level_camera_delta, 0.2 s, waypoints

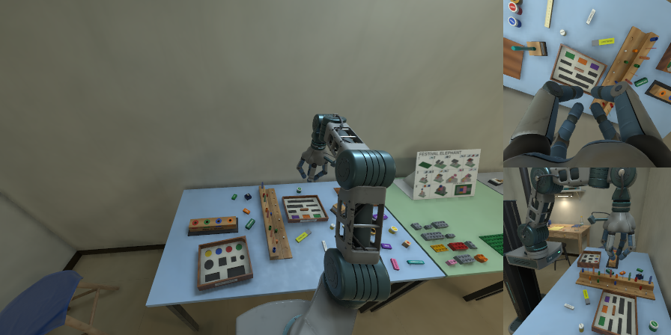R 274 517 600, 0 100 -1, -95 0 30, 26, tips 0 -23 157, 22 0 158, 0 22 158, -22 0 158. Base. Camera 1569, 0 61 79, 100 0 0

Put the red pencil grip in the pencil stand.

R431541548501517500499t500500500i500500500m500500500r500500500 B500500500
